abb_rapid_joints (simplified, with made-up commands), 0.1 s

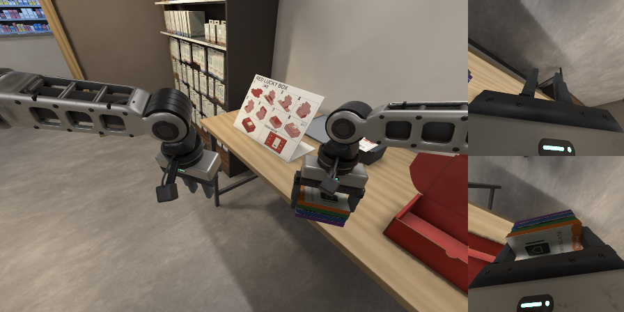R joints 103 23 -112 91 105 -75 64, 460 -85 183, -4 0 -100, 3 100 0, 99. L joints 108 51 -108 124 83 -74 65, 413 176 219, 26 -3 -97, 13 99 0, 30. Torso joints 436. Base. Camera 124 23 544, 78 21 -59, 26 -97 0
T_ROB_R: MoveAbsJ [103.4,23.5,-111.9,90.6,104.7,-74.9,64.1], v10, fine, tool0;
T_ROB_R: g_MoveTo 99.4;
T_ROB_L: MoveAbsJ [107.6,51.4,-107.9,123.5,83.2,-74.2,65.2], v10, fine, tool0;
T_ROB_L: g_MoveTo 30.4;
Set_torso [435.9];
Set_base [0.0,0.0,0.0];

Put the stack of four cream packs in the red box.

T_ROB_R: MoveAbsJ [103.4,23.5,-111.8,90.5,104.7,-74.9,64.0], v10, fine, tool0;
T_ROB_R: g_MoveTo 95.3;
T_ROB_L: MoveAbsJ [107.5,51.3,-107.9,123.4,83.2,-74.2,65.2], v10, fine, tool0;
Set_base [2.2,0.0,-0.3];
